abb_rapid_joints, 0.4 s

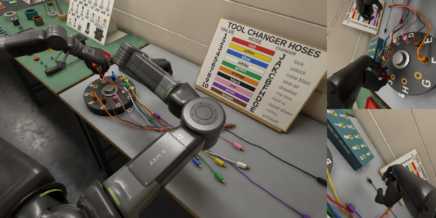R joints 102 22 -87 93 49 -93 63, 591 -86 135, 13 -29 -95, 99 1 13, 14, tips 17 26 107, 17 68 108, 6 43 74, -10 40 66, -21 39 60. L joints 96 54 -84 101 82 -56 -14, 564 206 97, 26 15 -95, -54 84 -2, 8, tips 15 -32 124, 25 -53 126, 7 -55 126, -10 -43 56, -22 -42 51. Torso joints 235. Base. Camera 53 -390 645, 60 33 -73, 49 -87 0
T_ROB_R: MoveAbsJ [101.6,21.7,-87.2,93.2,48.5,-93.0,63.2], vmax, fine, tool0;
T_ROB_R: g_MoveTo 14.4;
T_ROB_R: Set_thumb [16.8,26.2,106.7];
T_ROB_R: Set_index [17.3,67.9,108.0];
T_ROB_R: Set_middle [6.3,43.3,73.9];
T_ROB_R: Set_ring [-9.7,40.2,65.9];
T_ROB_R: Set_little [-21.5,39.0,60.0];
T_ROB_L: MoveAbsJ [95.8,54.2,-83.9,101.0,82.5,-55.7,-13.9], vmax, fine, tool0;
T_ROB_L: g_MoveTo 7.7;
T_ROB_L: Set_thumb [15.0,-31.6,124.4];
T_ROB_L: Set_index [24.9,-53.5,126.1];
T_ROB_L: Set_middle [7.0,-55.2,125.6];
T_ROB_L: Set_ring [-10.0,-42.9,55.7];
T_ROB_L: Set_little [-21.8,-41.7,51.1];
Set_torso [234.9];
Set_base [0.0,0.0,0.0];

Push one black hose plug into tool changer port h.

T_ROB_R: MoveAbsJ [93.7,23.5,-82.1,77.8,51.4,-80.7,62.3], vmax, fine, tool0;
T_ROB_R: Set_thumb [16.9,26.2,106.7];
T_ROB_R: Set_index [17.3,68.1,108.1];
T_ROB_R: Set_middle [6.0,43.3,73.2];
T_ROB_R: Set_little [-20.7,39.0,59.5];
T_ROB_L: MoveAbsJ [95.4,54.3,-84.0,101.2,82.2,-55.4,-13.7], vmax, fine, tool0;
T_ROB_L: g_MoveTo 0.0;
T_ROB_L: Set_thumb [19.0,-50.6,118.4];
T_ROB_L: Set_index [21.3,-43.1,122.2];
T_ROB_L: Set_middle [6.0,-46.5,121.5];
T_ROB_L: Set_ring [-10.1,-43.2,55.6];
T_ROB_L: Set_little [-21.3,-41.2,51.8];
Set_base [0.0,-0.1,0.0];
